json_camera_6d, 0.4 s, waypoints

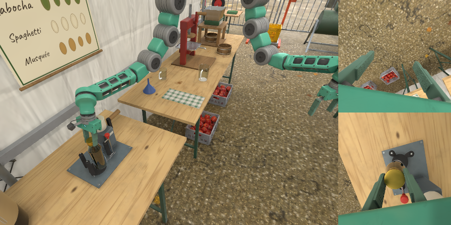R -382 152 903, -9 89 45, -89 -27 36, 42. L 758 -8 919, 2 77 64, -97 16 -17, 104. Base. Camera 903, -2 -77 -64
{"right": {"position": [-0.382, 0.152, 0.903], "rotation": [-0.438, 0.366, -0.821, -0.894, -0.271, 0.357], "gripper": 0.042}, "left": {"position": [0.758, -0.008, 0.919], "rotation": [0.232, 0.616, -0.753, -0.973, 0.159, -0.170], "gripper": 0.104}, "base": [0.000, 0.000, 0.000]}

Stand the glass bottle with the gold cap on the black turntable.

{"right": {"position": [-0.406, 0.160, 0.910], "rotation": [-0.439, 0.363, -0.822, -0.894, -0.270, 0.358], "gripper": 0.033}, "left": {"position": [0.758, -0.007, 0.919], "rotation": [0.233, 0.616, -0.753, -0.972, 0.160, -0.170], "gripper": 0.104}, "base": [0.000, 0.000, 0.001]}
